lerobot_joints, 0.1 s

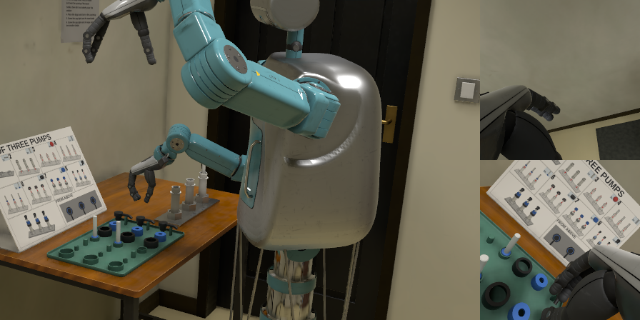R joints -4 13 8 123 -2 -82 28, 397 -357 123, 1 0 -100, 87 -50 1, 19, tips 15 30 125, 21 64 125, 4 64 125. L joints 114 44 -55 106 83 -114 56, 433 224 605, 0 0 -100, -100 0 0, 96, tips 15 12 123, 21 -106 124, 4 -106 125. Torso joints 370. Base. Camera 357 1535 761, -13 -96 -26, -99 11 7
{"right_j1.pos": -4.2, "right_j2.pos": 13.1, "right_j3.pos": 8.3, "right_j4.pos": 122.7, "right_j5.pos": -2.1, "right_j6.pos": -81.6, "right_j7.pos": 27.7, "right_grip.pos": 20, "right_thumb_x.pos": 15.3, "right_thumb_y.pos": 30.1, "right_thumb_z.pos": 124.8, "right_index_x.pos": 21.5, "right_index_y.pos": 63.6, "right_index_z.pos": 125.4, "right_middle_x.pos": 4.4, "right_middle_y.pos": 64.2, "right_middle_z.pos": 125.4, "left_j1.pos": 114.0, "left_j2.pos": 44.4, "left_j3.pos": -55.5, "left_j4.pos": 105.7, "left_j5.pos": 83.2, "left_j6.pos": -114.2, "left_j7.pos": 56.0, "left_grip.pos": 100, "left_thumb_x.pos": 15.2, "left_thumb_y.pos": 12.0, "left_thumb_z.pos": 123.1, "left_index_x.pos": 21.2, "left_index_y.pos": -105.7, "left_index_z.pos": 124.2, "left_middle_x.pos": 4.1, "left_middle_y.pos": -106.2, "left_middle_z.pos": 125.3, "t1.pos": 370.0, "forward.pos": 0.0, "left.pos": 0.0, "turn_left.pos": 0.0}

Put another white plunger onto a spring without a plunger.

{"right_j1.pos": 1.7, "right_j2.pos": 12.6, "right_j3.pos": -1.7, "right_j4.pos": 117.7, "right_j5.pos": -8.0, "right_j6.pos": -83.1, "right_j7.pos": 34.6, "right_grip.pos": 19, "right_thumb_x.pos": 15.5, "right_thumb_y.pos": 30.6, "right_thumb_z.pos": 124.8, "right_index_x.pos": 22.1, "right_index_y.pos": 63.3, "right_index_z.pos": 125.3, "right_middle_x.pos": 4.4, "right_middle_y.pos": 64.3, "right_middle_z.pos": 125.4, "left_j1.pos": 113.9, "left_j2.pos": 44.5, "left_j3.pos": -55.5, "left_j4.pos": 105.8, "left_j5.pos": 83.2, "left_j6.pos": -114.2, "left_j7.pos": 56.0, "left_grip.pos": 100, "left_thumb_x.pos": 15.2, "left_thumb_y.pos": 12.0, "left_thumb_z.pos": 123.1, "left_index_x.pos": 21.2, "left_index_y.pos": -105.7, "left_index_z.pos": 124.2, "left_middle_x.pos": 4.1, "left_middle_y.pos": -106.2, "left_middle_z.pos": 125.3, "t1.pos": 370.3, "forward.pos": -0.1, "left.pos": 0.0, "turn_left.pos": 0.0}
